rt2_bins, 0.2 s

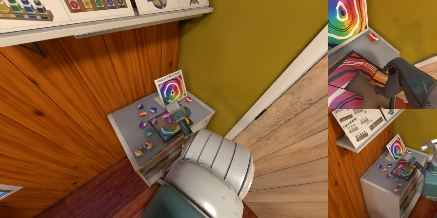R 285 -539 901, 0 -2 -100, -29 -96 1, 27, tips 15 18 124, 15 74 125, 6 45 63, -10 42 56, -22 42 51. Base. Head -53 49. Camera 98 -67 1557, 40 -52 -76, -80 -60 0

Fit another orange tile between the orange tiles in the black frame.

0 128 127 125 128 128 128 224 128 128 128 128 128 128 128 128 128 128 128 128 128 128 128 128 128 128 128 128
